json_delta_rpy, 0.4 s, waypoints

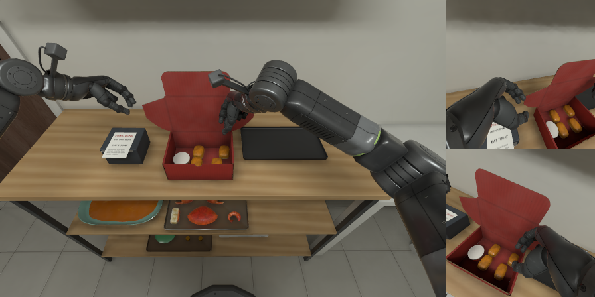R 520 -4 180, -2 34 -94, 100 6 0, 26, tips 15 26 125, 23 66 126, 6 67 125, -10 40 66, -21 39 59. L 560 271 215, 0 -64 -77, -100 0 0, 24, tips 15 -28 124, 23 -66 125, 7 -66 125, -10 -40 66, -21 -39 59. Base. Head 0 46. Camera 86 1 555, 67 0 -74, 0 -100 0

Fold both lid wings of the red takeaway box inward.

{"right": {"position": {"x": 22.1, "y": -107.0, "z": 38.7}, "rotation": {"roll": 12.1, "pitch": 0.7, "yaw": -1.6}, "grip": 0.25, "thumb": {"thumb_x": 0.0, "thumb_y": 1.0, "thumb_z": 0.0}, "index": {"index_x": 0.0, "index_y": -0.4, "index_z": -0.5}, "middle": {"middle_x": 0.0, "middle_y": -1.0, "middle_z": 0.0}, "ring": {"ring_x": 0.0, "ring_y": 0.0, "ring_z": 0.6}, "little": {"little_x": 0.0, "little_y": -1.0, "little_z": 0.0}}, "left": {"position": {"x": 23.3, "y": -6.3, "z": -12.8}, "rotation": {"roll": 0.0, "pitch": -0.1, "yaw": 0.1}, "thumb": {"thumb_x": 0.1, "thumb_y": 0.3, "thumb_z": 0.1}, "index": {"index_x": 0.0, "index_y": -0.2, "index_z": 0.0}, "middle": {"middle_x": 0.2, "middle_y": 0.4, "middle_z": 0.2}, "ring": {"ring_x": -0.1, "ring_y": 0.0, "ring_z": 0.0}, "little": {"little_x": 0.3, "little_y": -0.1, "little_z": 0.0}}, "base": {"forward": 0.0, "left": 0.3, "turn_left": 0.0}, "head": {"pan": -0.2, "tilt": -0.1}}
